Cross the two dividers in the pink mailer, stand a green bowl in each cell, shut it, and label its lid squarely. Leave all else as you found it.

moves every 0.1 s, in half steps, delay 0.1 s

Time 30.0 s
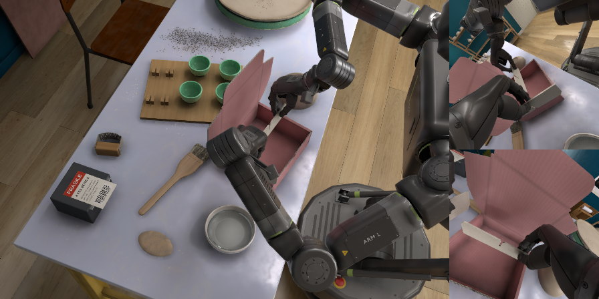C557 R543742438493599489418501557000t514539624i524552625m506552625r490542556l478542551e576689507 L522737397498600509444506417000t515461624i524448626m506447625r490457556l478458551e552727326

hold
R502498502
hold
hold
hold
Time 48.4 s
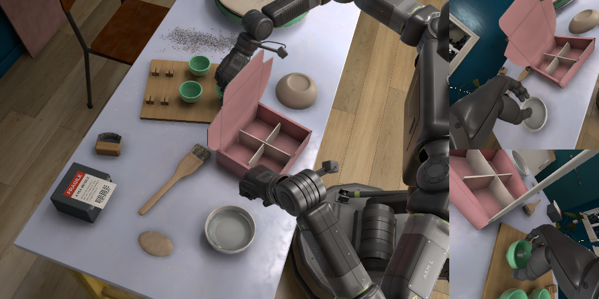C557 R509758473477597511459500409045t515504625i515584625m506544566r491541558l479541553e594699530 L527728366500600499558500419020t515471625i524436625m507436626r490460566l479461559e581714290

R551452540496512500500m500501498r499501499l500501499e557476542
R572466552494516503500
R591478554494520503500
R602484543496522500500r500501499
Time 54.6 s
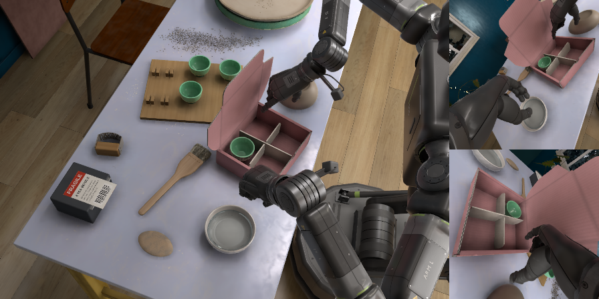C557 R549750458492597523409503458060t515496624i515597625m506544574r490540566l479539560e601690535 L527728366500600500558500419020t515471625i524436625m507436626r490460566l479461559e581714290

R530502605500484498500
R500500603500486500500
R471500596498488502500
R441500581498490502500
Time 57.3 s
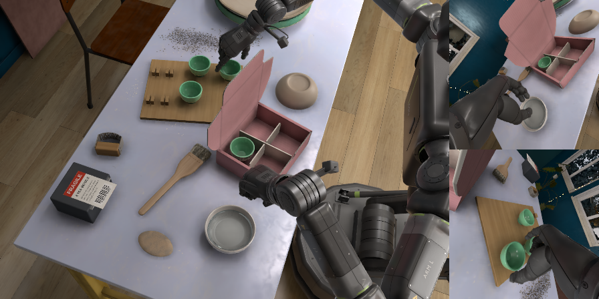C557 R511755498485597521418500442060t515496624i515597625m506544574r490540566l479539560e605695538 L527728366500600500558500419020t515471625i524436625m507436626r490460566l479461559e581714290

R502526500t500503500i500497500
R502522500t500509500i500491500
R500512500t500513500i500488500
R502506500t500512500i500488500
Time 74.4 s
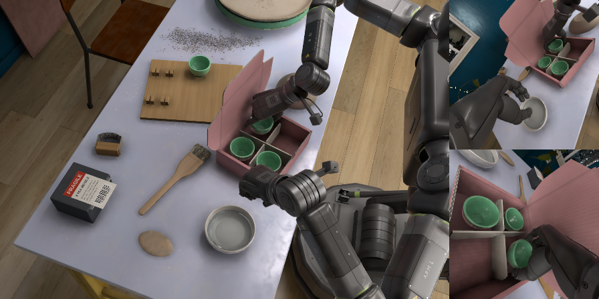C557 R533760443492597525405500468045t515506624i514586625m506545562r490543556l478541551e579692514 L527728366500600500558500419020t515471625i524436625m507436626r490460566l479461559e581714290

R502514502t500499500i500501500
R502506502t500499500i500501500
Rt500498500i500502500
Rt500498500i500502500
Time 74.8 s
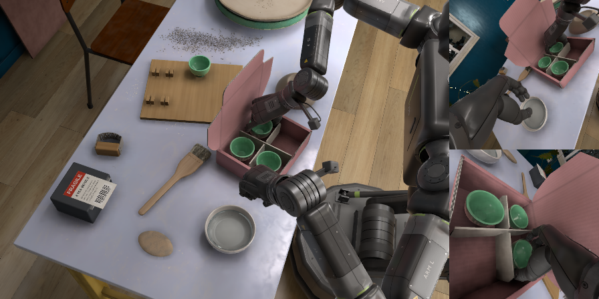C557 R533764443491597525405500468049t515503624i514589625m506545562r490543556l478541551e579694513 L527728365500600500558500419020t515471625i524436625m507436626r490460566l479461559e581714290

Rt500496500i500504500
Rt500498500m500500501
Rm500499505r500499502l500499504
Rm500499506r500498506l500499503
Rm500500506r500498504l501497504
Rm500500506r500498506l501499504
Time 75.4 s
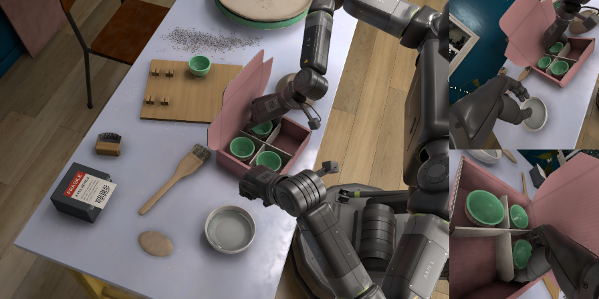C557 R533764443491597525405500468052t515501624i514592625m506544567r490542559l478540554e579694513 L527728365500600500558500419020t515471625i524436625m507436626r490460566l479461559e581714290

R502492500m500500505r500499505l501499504
R502482500m500499504
R502468502l500500502
R504456504r500500501
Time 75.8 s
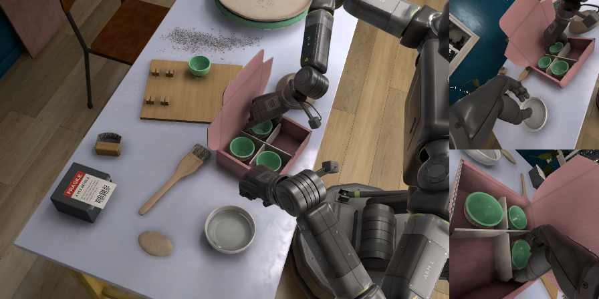C557 R533762443491597525405500468052t515501624i514592625m506544573r490540565l479539559e579693513 L527728366500600500558500419020t515471625i524436625m507436626r490460566l479461559e581714290

R515448510500500498500m500500501r500500501
R531448521500502496500t500497500i500503500
R551458536500504496500t500495500i500505500e532466537
R568474552501504494500
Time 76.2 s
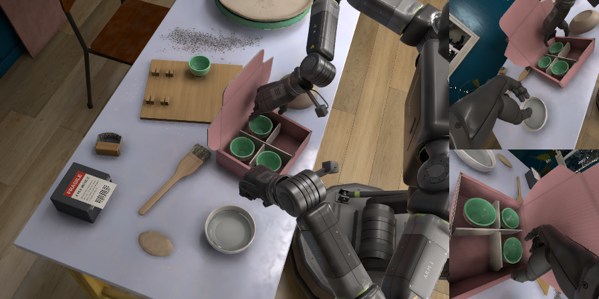C557 R538752446493597524405501469054t515500624i514594625m506544574r490540566l479539559e582688517 L527728365500600500558500419020t515471625i524436625m507436626r490460566l479461559e581714290

R574484568501506492500
R571490578499506492500
R557490588497504492500
R539488596497502492500e603498571
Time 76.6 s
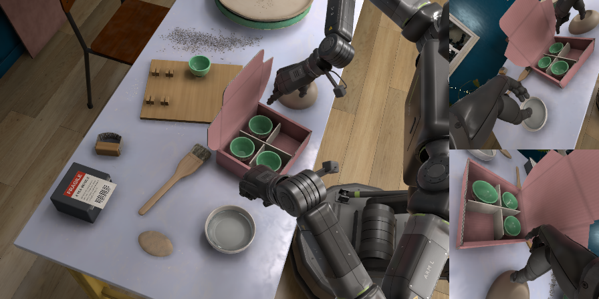C557 R553749460499597524404505473059t515496624i514597625m506544574r490540566l479539559e594685529 L527728366500600500558500419020t515471625i524436625m507436626r490460566l479461559e581714290

R511486599497502492500e604498562
R487486600495502494500e599506551
R460488593496502498500
R439490584496502500500
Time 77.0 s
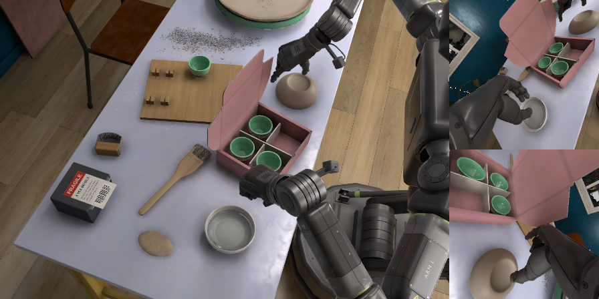C557 R553746481503598521404509474059t515496624i514597625m506544574r490540566l479539559e616685543 L527728366500600500558500419020t515471625i524436625m507436626r490460566l479461559e581714290

R423492569496502500500
R412492560498502502500
R405496549500504504500e464494486
R402498540501506506500
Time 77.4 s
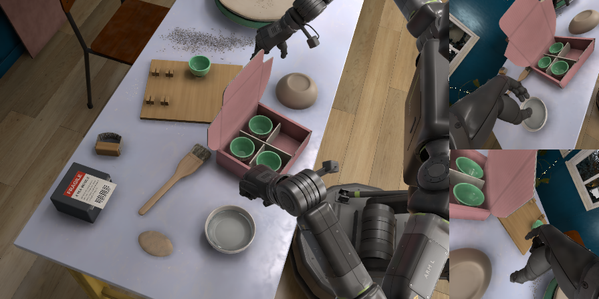C557 R534745497503598519403507475059t515496624i514597625m506544574r490540566l479539559e617687543 L527728366500600500558500419020t515471625i524436625m507436626r490460566l479461559e581714290

R397500530501506506500
R396502522503506506500
R395504516505508506500e424504456
R394506508505510507500e426500450
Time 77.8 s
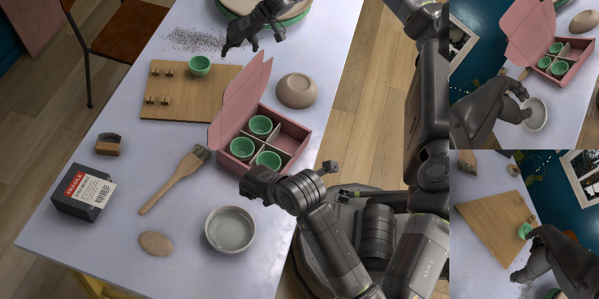C557 R514746502501598520402505480059t515496624i514597625m506544574r490540566l479539559e607687539 L527728366500600500558500419020t515471625i524436625m507436626r490460566l479461559e581714290

R398510502507512507500
R401512495507512507500
R417518494507510507500
R439524493505508506500
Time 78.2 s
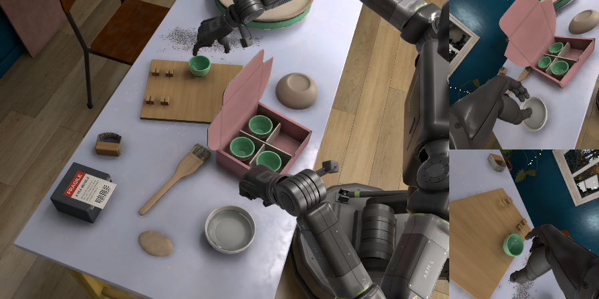C557 R493748503499597523401502488059t515496624i514597625m506544574r490540566l479539559e591689527 L527728366500600500558500419020t515471625i524436625m507436626r490460566l479461559e581714290

R467522494504504504500
R490516497502502504500
R500508500
hold
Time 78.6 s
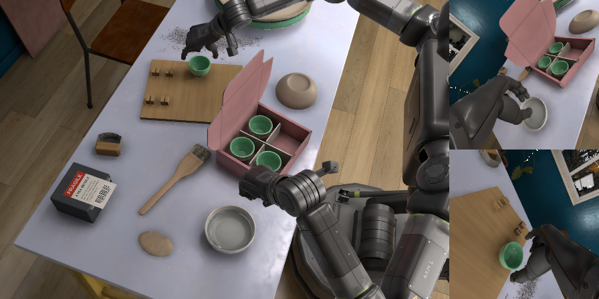C557 R486753502498597526400500491059t515496624i514597625m506544574r490540566l479539559e584693520 L527728366500600500558500419020t515471625i524436625m507436626r490460566l479461559e581714289

hold
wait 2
R502502502
R502508504
R500516504
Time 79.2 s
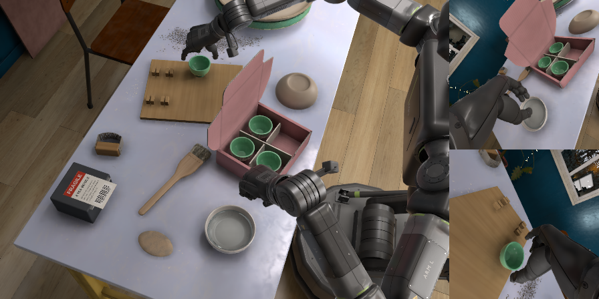C557 R486754502497597526400500491059t515496624i514597625m506544574r490540566l479539559e584693520 L527728366500600500558500419020t515471625i524436625m507436626r490460566l479461559e581714289

R500524504
R502528502
R502528502t501503500i501497500e495508494
R502520502t501508500i501491500
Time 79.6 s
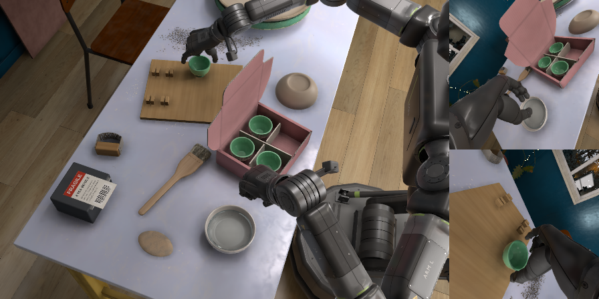C557 R486758502497597526400500491059t515496624i514597625m506544574r490540566l479539559e584695520 L527728366500600500558500419020t515471625i524436625m507436626r490460566l479461559e581714289

R502512502500500500500t500512500i500488500
R502506500t500511500i500488500
R502502500t500503500i500497500
Rt501507500i501493500m500500498r500500498l500500499
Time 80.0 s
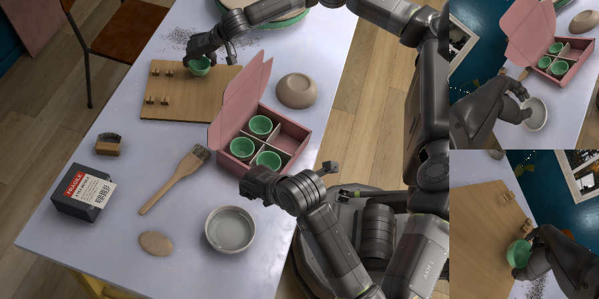C557 R486762502498597526400500491045t515505624i515587625m506544574r490540566l479539559e583696519 L527728366500600500558500419020t515471625i524436625m507436626r490460566l479461559e581714289

Rt501512500i501488500m500500497r500500497l501500497
Rt501514500i501486500
Rt501516499i501484499m500500497r500500497
Rm500500497r500500497l501501497
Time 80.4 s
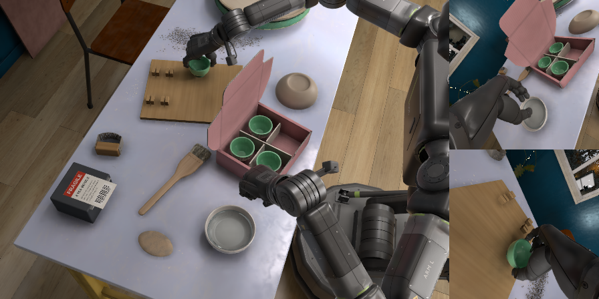C557 R486762502498597526400500491044t515506624i515586625m506544571r490540563l479539557e583696519 L527728366500600500558500419020t515471625i524436625m507436626r490460566l479461559e581714289

R502498502m500500497
Rm500500497r500500497
Rm500500497r500500497l500500498
R502496502
R502490502m500500497r500501498l500500498
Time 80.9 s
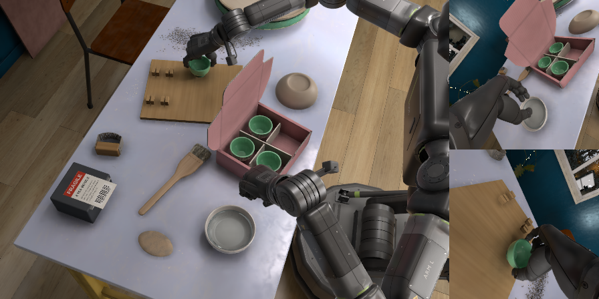C557 R486762502498597526400500491043t515506624i515585625m506544567r490540559l479540553e583696519 L527728366500600500558500419020t515471625i524436625m507436626r490460566l479461559e581714289

R502480500
R506458499
R514442498m500501498r499501499l500501499
R534434498
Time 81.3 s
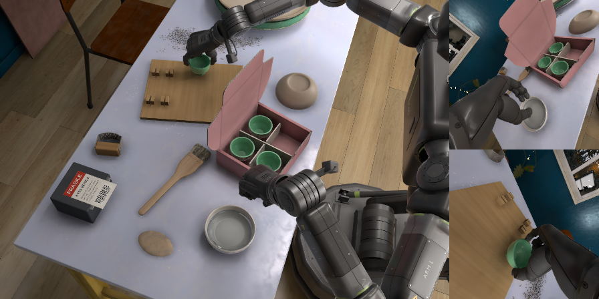C557 R486758502498597526400500491044t515506624i515585625m506544564r491541558l479540552e584694520 L527728366500600500558500419020t515471625i524436625m507436626r490460566l479461559e581714289

R556436494500498498500
R577446491r500501499l500501499e549464545
R595456489498498496500e560466549
R605464488498498496500e566470549
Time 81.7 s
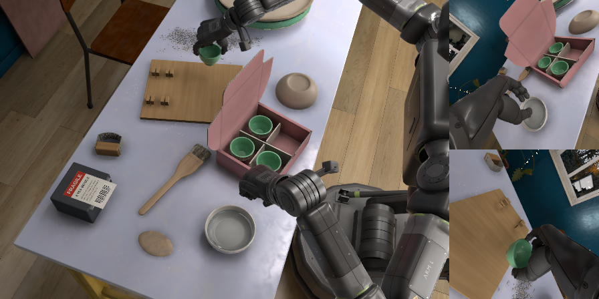C557 R496746501498597526401500489044t515506624i515585625m506545563r490542557l478541551e591687527 L527728366500600500558500419020t515471625i524436625m507436626r490460566l479461559e581714289

R605466486498498496500
R605468484500498496500
R607472482499498494500
R604474476e556486528
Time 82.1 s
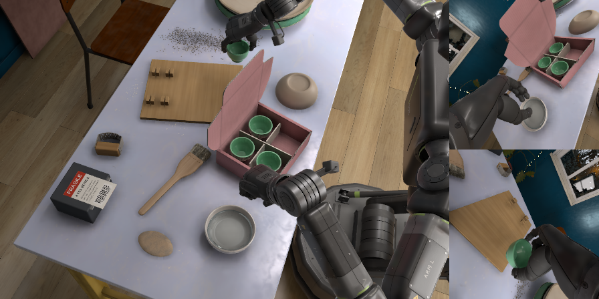C557 R518739498499597525401502488044t515506624i515585625m506545563r490542556l478542551e606682537 L527728366500600500558500419020t515471625i524436625m507436626r490460566l479461559e581714289

R605476470499500494500e547484521
R602482460499500494500e538488514
R595488451499500494500e521490506
R583494436500498496500e500486496
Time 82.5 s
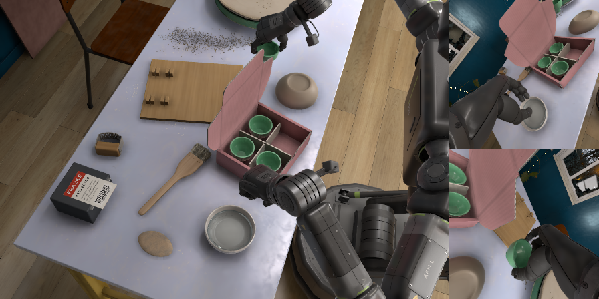C557 R540734491501597525401505487044t515506624i515585625m506545563r490542556l478542551e616680542 L527728366500600500558500419020t515471625i524436625m507436626r490460566l479461559e581714290

R571502421e474482485
R552508407500496498500e444478468
R533514402502494500500e420478451
R518518395500492502500e406482432
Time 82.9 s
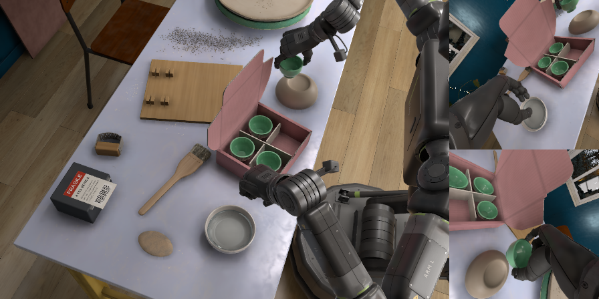C557 R555734476502597525401506486044t515506624i515585625m506545563r490542556l478542551e612677539 L527728366500600500558500419020t515471625i524436625m507436626r490460566l479461559e581714290

R506518395500492502500e402486423
R498516394498492504500e403488413
R492520394498492504500e413496409
R487520401498490504500
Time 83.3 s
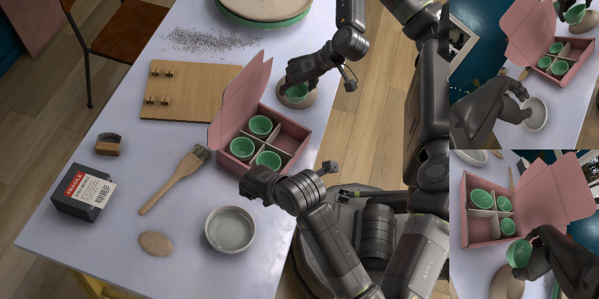C557 R556738453499597526402504480044t515506624i515585625m506545563r490542556l478542551e591673523 L527728366500600500558500419020t515471625i524436625m507436626r490460566l479461559e581714290

R486522411498490504500
R490528431499494506500
R493530455498496504500
R498526480
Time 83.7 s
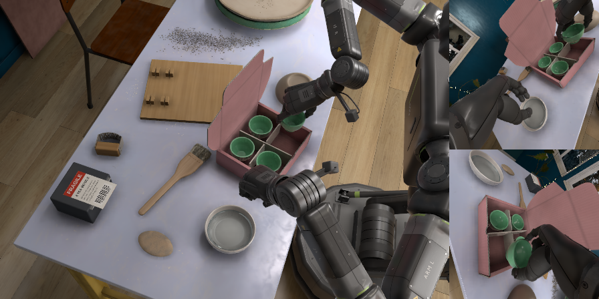C557 R553745433494597525403501474044t515506624i515585625m506545563r490542556l478542551e576677503 L527728365500600500558500419020t515471625i524436625m507436626r490460566l479461559e581714290

R502520496
hold
R502500502
hold
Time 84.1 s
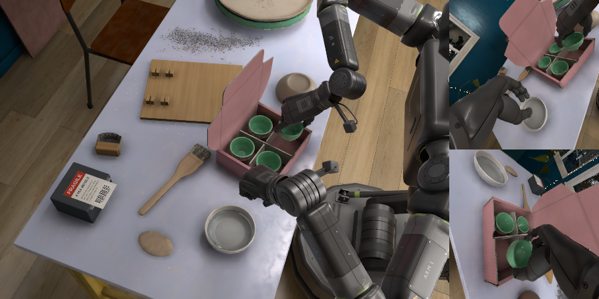C557 R552749431493597525404500474044t515506624i515585625m506545563r490542556l478542551e575679503 L527728366500600500558500419020t515471625i524436625m507436626r490460566l479461559e581714290

hold
R502504502
R502510502e497500492
R502520500
R502530500500500502500
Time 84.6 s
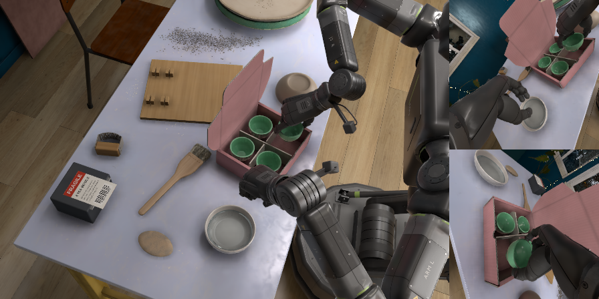C557 R552750431494597525404500474044t515506624i515585625m506545563r490542556l478542551e575679502 L527728365500600500558500419020t515471625i524436625m507436626r490460566l479461559e581714290

R502538500
R504542500
R502538500
R502534502t501512500i501489500r500501500
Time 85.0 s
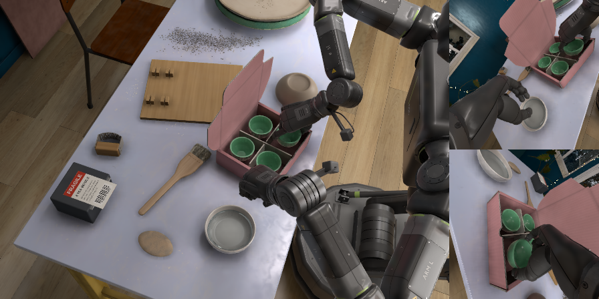C557 R552758431493597525404500474044t515506624i515585625m506545563r490542556l478542551e573685501 L527728365500600500558500419020t515471625i524436625m507436626r490460566l479461559e581714290

R502524502t500504500i500496500
R502514502t500499500i500501500r500499500
R502506500t500499500i500501500r500499500
Rt500498500i500502500
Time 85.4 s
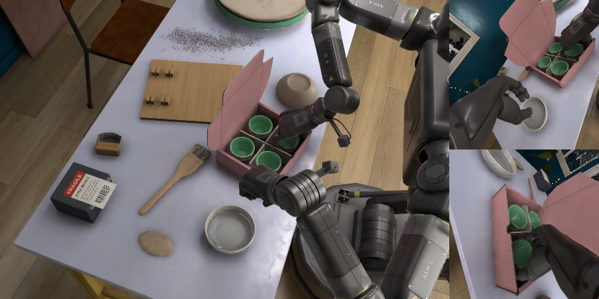C557 R552764431493597525404500474046t515505624i515586625m506545563r490543556l478542551e572689500 L527728366500600500558500419020t515471625i524436625m507436626r490460566l479461559e581714290

R502498502t500498500i500502500
Rt500495500i500505500m500500502r500500501l500499501
Rt500497500m500499506r500498503l500499503
Rr500499506l500498506
Rm500500506
